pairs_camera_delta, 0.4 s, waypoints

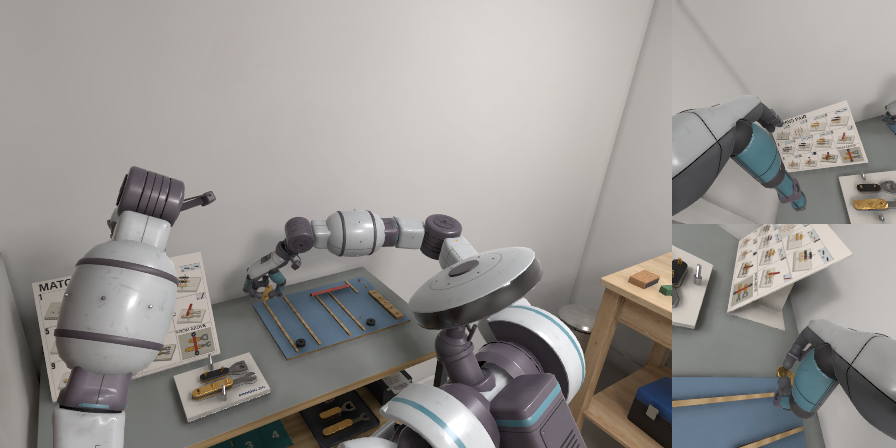R -224 231 1433, 0 85 52, -100 -1 2, 7, tips 25 38 133, 27 75 136, 9 55 80. L -381 70 895, -14 79 60, 70 51 -51, 119, tips 22 14 152, 30 -130 154, 6 -130 154. Base. Camera 884, 3 -92 -40

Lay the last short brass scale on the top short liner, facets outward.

R: position x=-11 y=+15 z=-34 rotation rx=-0.3 ry=-15.3 rz=-7.7 grip=-7 thumb thumb_x=+0 thumb_y=+13 thumb_z=-6 index index_x=+3 index_y=-14 index_z=-8 middle middle_x=+0 middle_y=+0 middle_z=+0 | L: position x=+0 y=+0 z=+0 | base forward=+0 left=+0 turn_left=+0.0
